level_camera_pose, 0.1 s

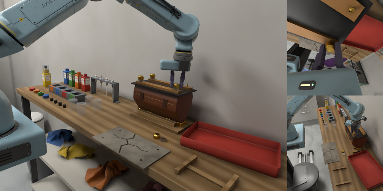R 142 164 725, 0 100 1, 100 0 -4, 23. Base. Camera 350, 1 28 96, 100 -5 0
R536541431500600501600500496023 B500500500

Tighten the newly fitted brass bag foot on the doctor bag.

R535541429500600501585501447000
